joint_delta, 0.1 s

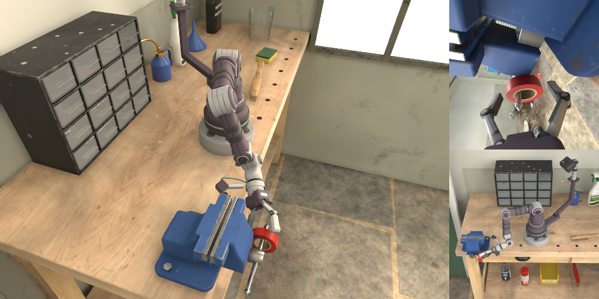R joints -58 82 20 104 -11 -79 -151, 97 377 36, 35 90 -25, 37 -37 -85, 80. Camera 342 690 628, -33 -68 -66, -90 43 1

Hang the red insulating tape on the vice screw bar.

R493495495535497467503512
